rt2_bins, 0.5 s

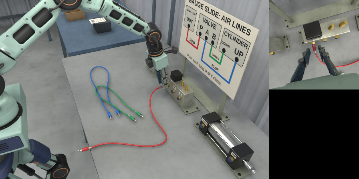R 705 101 78, 26 1 -97, 2 -100 0, 35. Base. Camera 255 -661 760, 29 71 -64, 93 -37 0

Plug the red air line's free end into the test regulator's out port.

0 94 119 154 128 128 193 181 128 128 128
